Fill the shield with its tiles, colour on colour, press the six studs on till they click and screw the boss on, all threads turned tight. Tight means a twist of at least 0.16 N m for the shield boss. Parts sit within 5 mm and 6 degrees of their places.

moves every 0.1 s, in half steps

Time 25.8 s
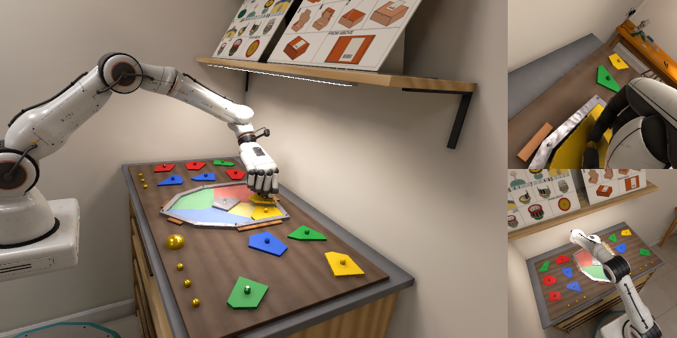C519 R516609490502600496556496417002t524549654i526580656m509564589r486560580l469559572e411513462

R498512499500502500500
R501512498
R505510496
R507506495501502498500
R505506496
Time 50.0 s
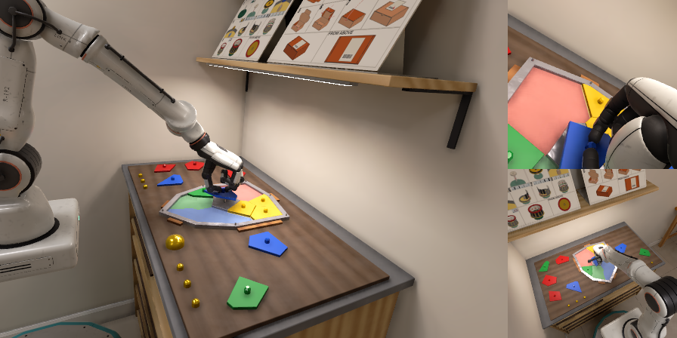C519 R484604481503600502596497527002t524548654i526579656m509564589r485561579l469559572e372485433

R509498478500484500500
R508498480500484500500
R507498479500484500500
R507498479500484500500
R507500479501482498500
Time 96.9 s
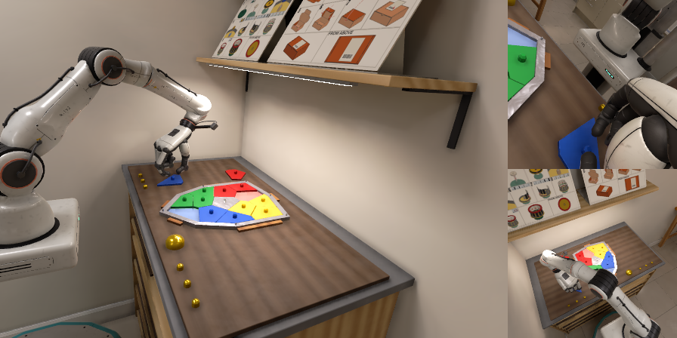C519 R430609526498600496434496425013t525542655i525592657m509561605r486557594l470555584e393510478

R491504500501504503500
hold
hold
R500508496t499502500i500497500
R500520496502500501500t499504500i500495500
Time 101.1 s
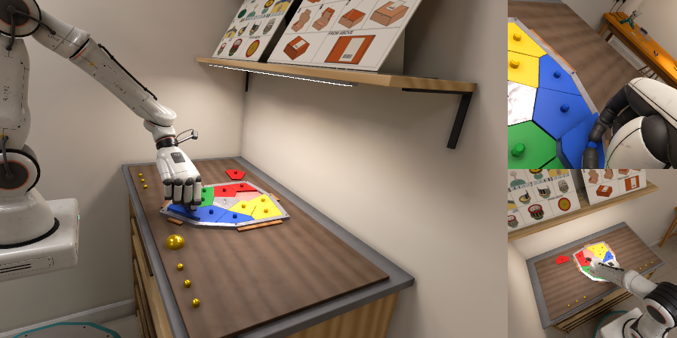C519 R457610459502600497561497421001t524549655i526579657m509564589r486560580l469559572e367484434

hold
hold
hold
R501500498
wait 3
R497500501500502500500
R496504503498502499500
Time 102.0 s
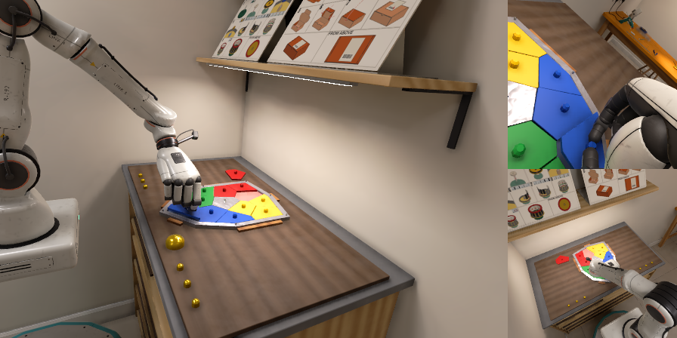C519 R457610459502600497561497421001t524549655i526579657m509564589r486560580l469559572e367484434

R496508503498502499500
R498512499
R501510498
R501508498
R498506499
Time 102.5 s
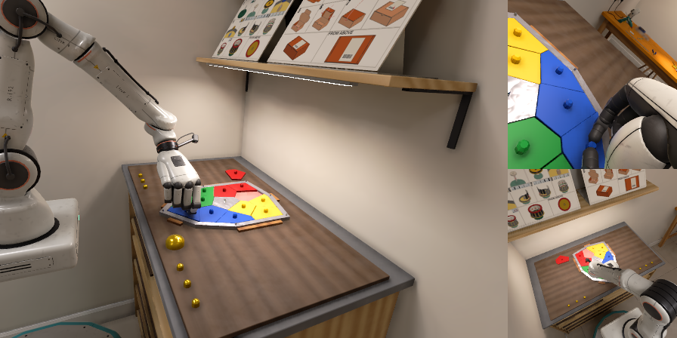C519 R457613460502600496560496420001t524549655i526579657m509564589r486560580l469559572e369484436

R498506499
R498504499
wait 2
Rt500502499i500498499
R501500498t500499500i500499500
Ri500501500
R498496499t500498500i500502500
R498486499t500498500i500503500
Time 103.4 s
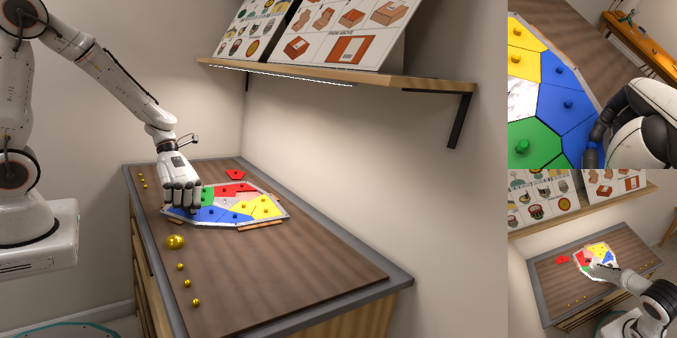C519 R457613460502600496560496420004t524547655i526581657m509564589r486560580l469559572e369484436

R499476502t500497500i500503500
R506468514t500493500i499509500m500499506r500500504l501498504
R512466533500498500500t500495500m500499508r500498505l500498504
R520478558500496500500t500498500i499506500m500500508r500496506l501498508
R528492582500494500500m500500508r500498507l501498506
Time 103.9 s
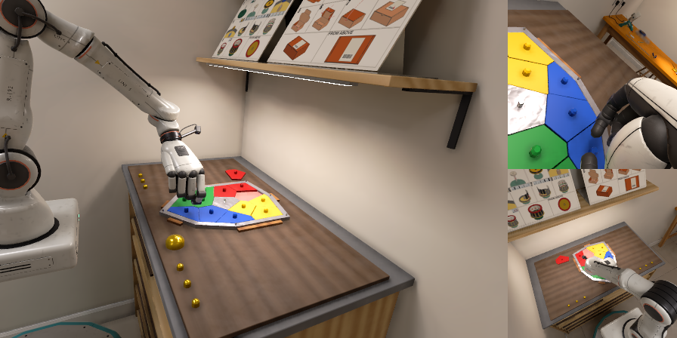C519 R459606465502600496561496421014t524541654i525590656m509563596r486559584l469557576e369485437

R535500602500494500500m500499507r500499506l500500504
R541500616502492501500m500499505r500501505l500500502
R543500626502492501500r500500503l500500503
R543500626503492499500m500500502r500500503l501500502
R544500624503492499500l501500502
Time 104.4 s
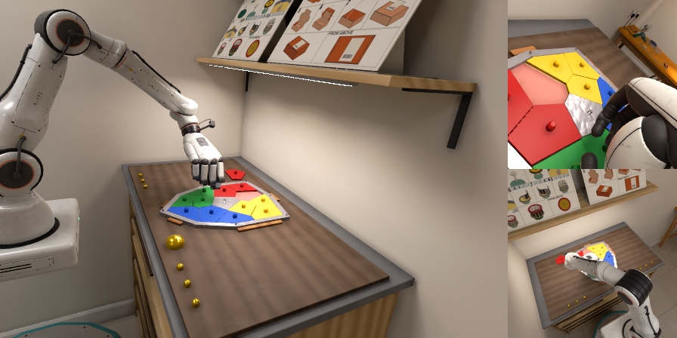C519 R470606499502600496566495425014t524542654i525592657m509562605r486557593l469556584e383493456

R544498624503492499500l501499501
R544498624503492499500
R544498624503490499500
R541498616504492497500
R539498608504492497500
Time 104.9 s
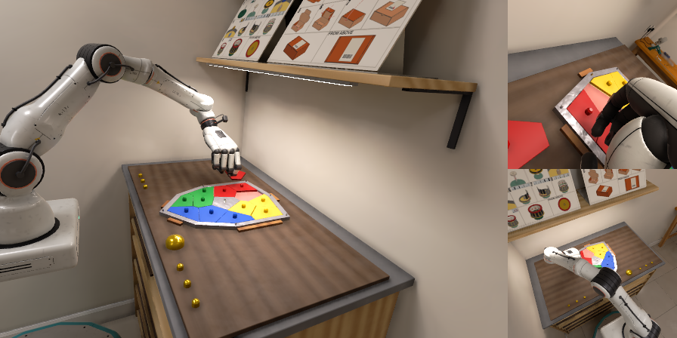C519 R482606532502600495571495430014t524542654i525592657m509562606r486557594l470555585e394510477

R537502602504492497500
R533510589503494499500
R527514570503494499500
R520516549
R511510526
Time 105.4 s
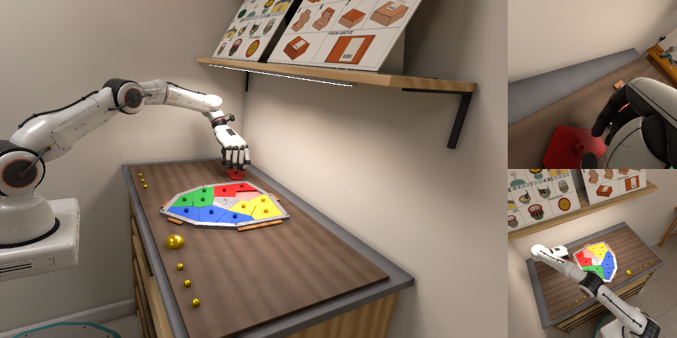C519 R490609555502600495574496433014t524542654i525592657m509562606r486557594l470555585e402534491

hold
hold
hold
R501498498503500499500
hold
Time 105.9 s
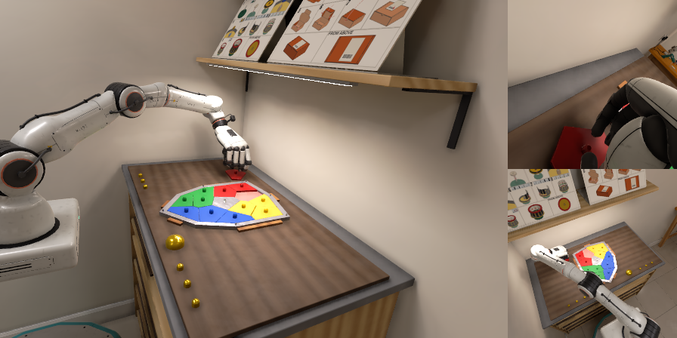C519 R490610556503600497575496434014t524542654i525592657m509562606r486557594l470555585e402535492

R500500496t500504500i500496500
R498510495t500505500i500495500
R498518495i500495500
R500520496t500503500i500495500
R499516497i500495500
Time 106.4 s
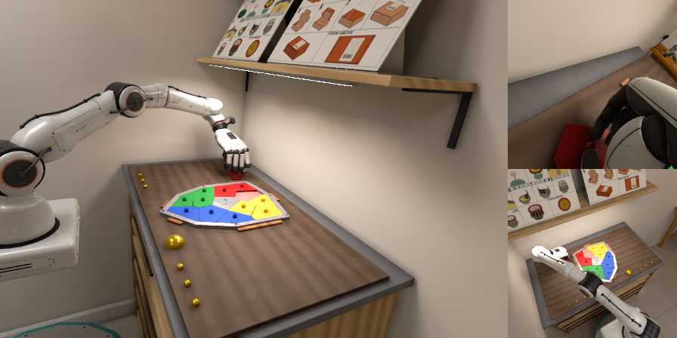C519 R490613556503600497575496434006t524547655i525586657m509562606r486557594l470555585e402535492

R499510497t500502500i500495500
Rt500498500i500495500
Ri500495500
R499502497i500495500
Rt501501500i500501500
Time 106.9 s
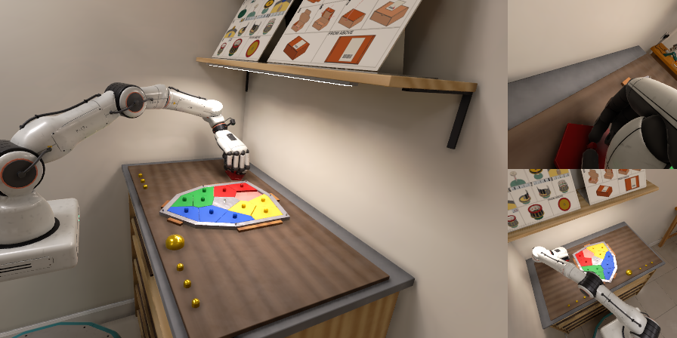C519 R491614556503600497574496433003t524546654i526580656m509562606r486557594l470555585e402535492

R496502498t501504499i500499499m500500498r500500498l500501498
Rt501506499i501498499m500499495r500500496l501500496
Ri501497499r500500496l501501496
R499496497i500496499m500500495r500500496l501501496
R499486497m500500495r500500496l501501496
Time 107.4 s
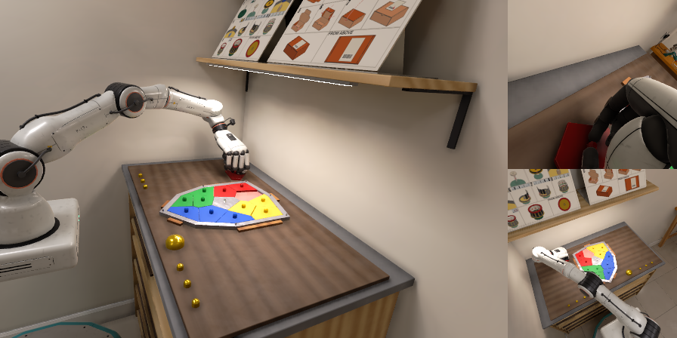C519 R490614556503600497575496433001t525549654i526579656m509561600r486557589l470556580e402535492

R498474495500496500500t500502499i500497499m500500496r500500496
R501460489501490498500t500502499m500500496r500501496l500500497
R503454481500484500500i501498499m500501497l499501498
R508458472500474500500m500501499r499502499l500501500
R509470464500462500500
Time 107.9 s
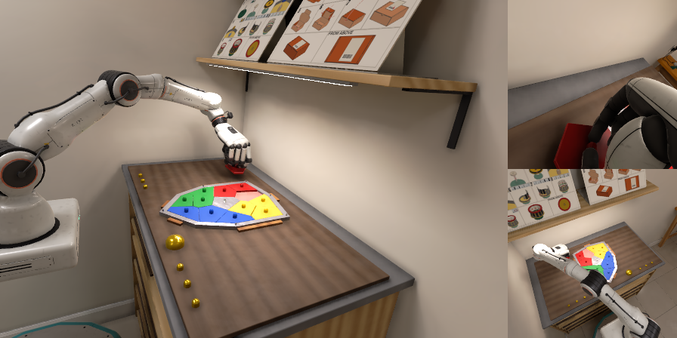C519 R492606553503600497583496444001t524548654i526579656m509562594r486558584l470558576e400524486

R510484455502454501500t500503499i500497499
R511494452503448499500t500504499i500496498m500500499r500501498l500500499
R511498447503446499500m500501498l500500498
R511496447503446499500m500501497r500501497l500501497
R511496447503446499500m500501497r500501497
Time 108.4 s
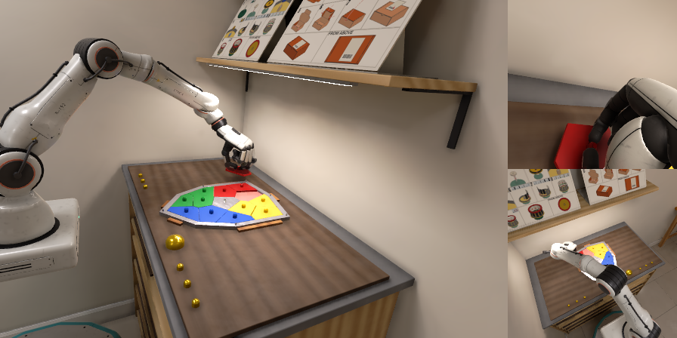C519 R495604540504600499599496489001t524548655i526579656m509563593r486559582l469558575e394504468

R511496449501446498500t501505498i501495498m500501497l500501498
R512498450500446500500r499502498
R512498455502452501500
R511496461503460499500
R509496466503468499500
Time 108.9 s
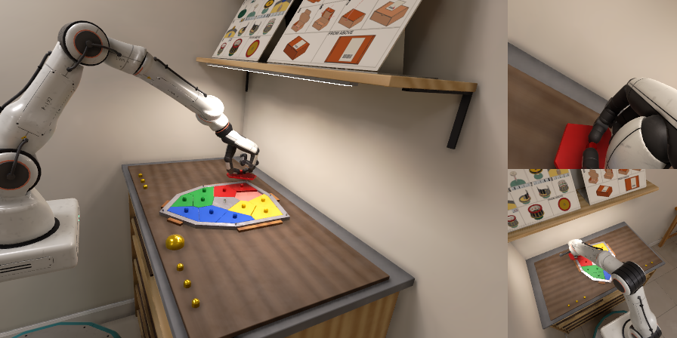C519 R498604529503600501594496535002t524548655i526579657m510564590r485561580l469559573e393496454

R508498471502472501500
R508498471502474501500
R508496472502474501500
R508498472500474500500
R507500474500474500500
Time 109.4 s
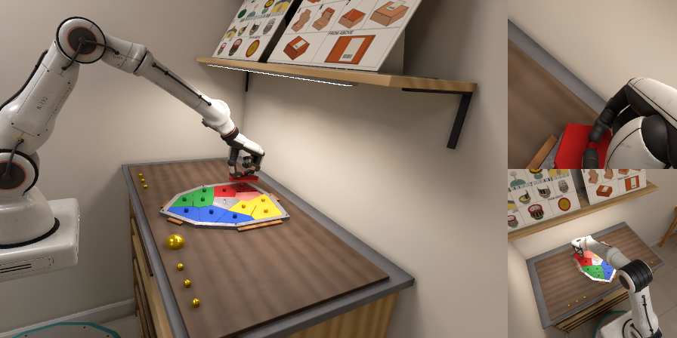C519 R500604522503600502581496558002t524548655i526579657m510564590r485561580l469559573e395495449

R507500474502474501500
R508498472502470501500
R508498468500466500500
R509498466500464500500
R510498463502458501500
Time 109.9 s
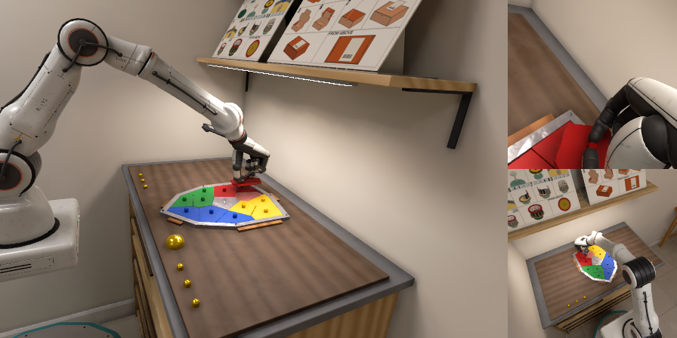C519 R502604514503600503561496579002t524548655i526579657m510564590r485561580l469559573e399497445

R512500455501450503500
R512506455501452503500
R509516460501458503500
R507524470501468503500
R504526479500478500500
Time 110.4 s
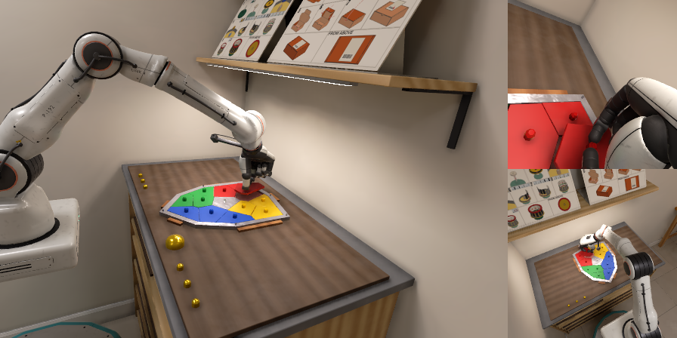C519 R505607504501600504525496597002t524548655i526579656m510564590r485561580l469559573e410503441

R499518488500488500500
R498506495
R499498497499500502500t500504499i500497499
R498498499t500503499i500498499m500499502r500499502l501499502
Rm500498504r500498503l501499503
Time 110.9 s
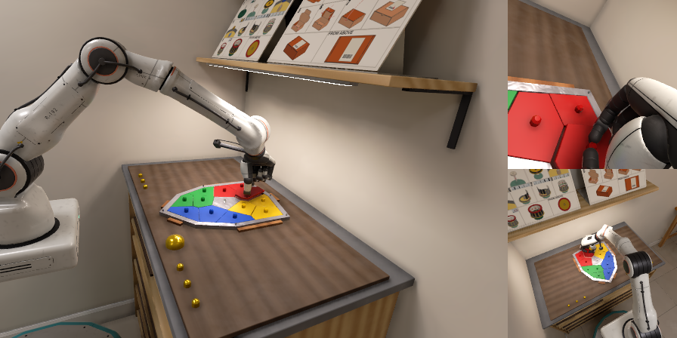C519 R505609503500600504520496598002t524548655i526579657m510564590r485561580l469559573e413505441

R498500499m500499505r500498504l501498503
R498504499500504500500r500499503l501499503
R498508499
R498510499m499500502r500500501
R498510499
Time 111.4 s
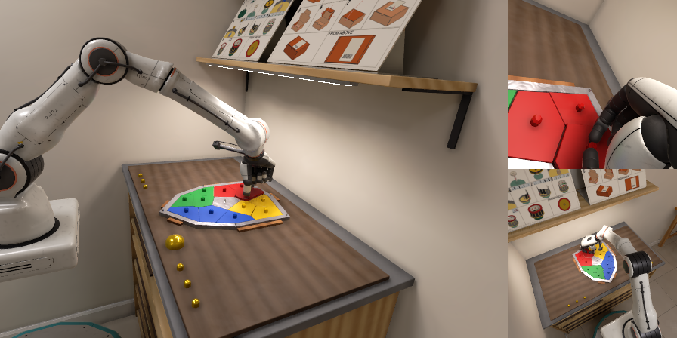C519 R505611503500600504522496597001t524548655i526579657m509563595r486559585l469557577e413505441

R496508498
R498506499499500497500
R498508499
hold
Rt500504499m500500499
Rt501505499i501497500m500500498r500500499l501500499
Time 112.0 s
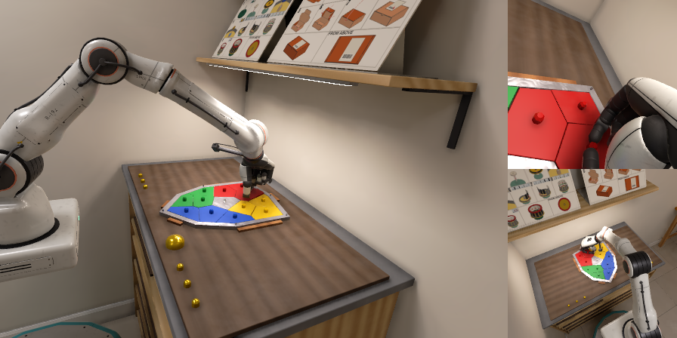C519 R505613503501600504522496597001t524548654i526579656m509562596r486559585l469557577e413505441

Ri501496499m500500497r500501497l501501498
Rt501506498m500501497l500501497
Rm500501497r500501497l500501497
R497504496m500501497r500501497l500501498
R496504495l500501498
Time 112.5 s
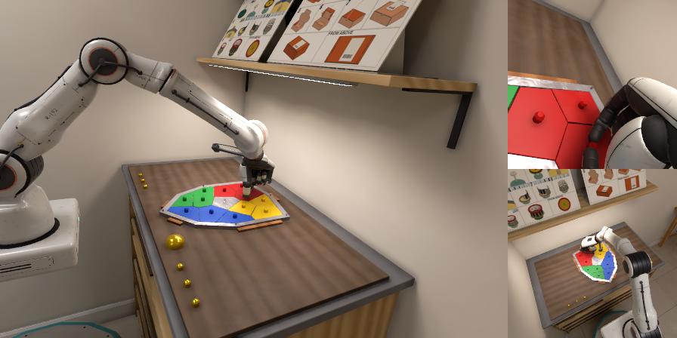C519 R505613503501600504522496597001t524549654i526579656m509564590r486560581l469559573e413505441

Rt500504499
Rl501500500
R496502498t500505498
R498502499t501505498m500500499
R499502502r499501499
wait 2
Rt500504499
R497498501t500502500i500499500
Rt500499500i500501500
R500496500
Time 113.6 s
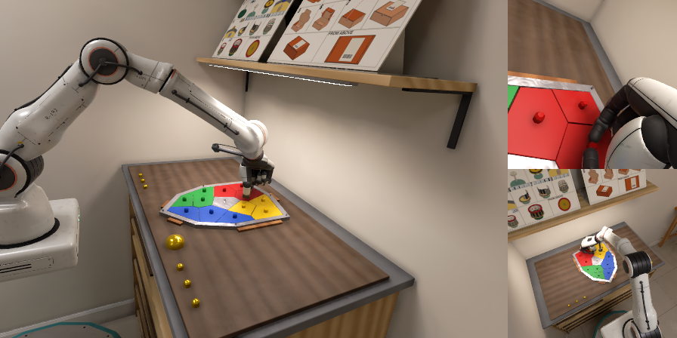C519 R505613503501600504522496597002t524548655i526580657m509564589r485561580l469559573e413505441

R500484500t500498500i500502500
R497470496t500498500i500502500
R493462483t500496500i499505500m500500501r500500501l500500501
R489464465500502500500t500491500i498511500m500499507r500500504l501498505
R485476443502504501500t500494500m500497510r500497508l500498504
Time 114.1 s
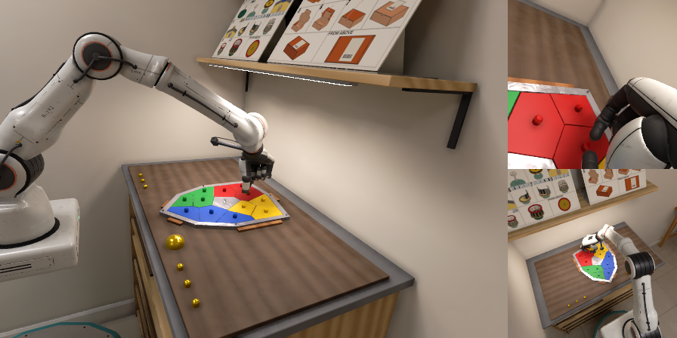C519 R504607501501600504522496597008t524544655i526584657m509564590r485561581l469559573e409502439

R480492422501504503500t500498500i499506500m500498511r500498504l502496505
R474500399499506502500m500500508r501496506l501497505
R469500385499506502500m500501505r501497505
R468498380500506500500m500501503
R468500380499506502500m500500502r500500503l501500502
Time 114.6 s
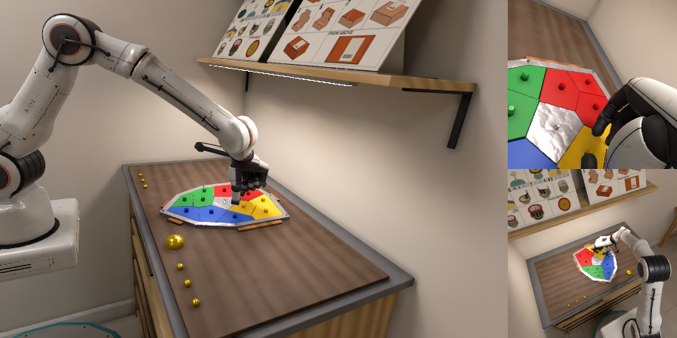C519 R497605473502600505528495596016t524540655i524593657m509562604r487556591l470554582e401495429

R467498377496506503500l501501502
R468500380496506503500r499501502
R467500377499508502500l500501502
R466500379499506502500
R467500377496506503500
